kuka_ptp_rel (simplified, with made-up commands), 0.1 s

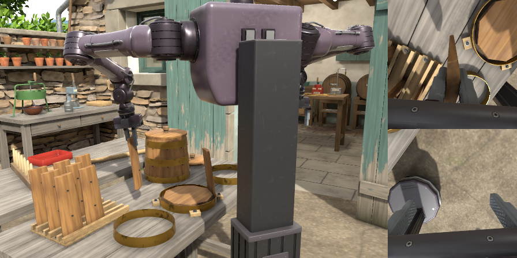R joints 115 82 -129 100 -76 1 -69, 404 -456 323, 0 1 -100, -5 -100 -1, 110. L joints 88 53 -108 90 -66 5 -79, 497 274 272, -1 -13 -99, -44 -89 12, 16. Torso joints 922. Base. Camera -846 451 594, 93 -31 -19, -32 -95 -1

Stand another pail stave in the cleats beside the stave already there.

R: PTP_REL {A1 0.13, A2 0.04, A3 0.07, A4 0.03, A5 -0.20, A6 0.03, A7 0.00}
L: PTP_REL {A1 -0.72, A2 -3.07, A3 0.93, A4 0.94, A5 0.10, A6 -2.35, A7 11.00}
L: GRIP(0.3)
SET_torso({t1 -1.1})
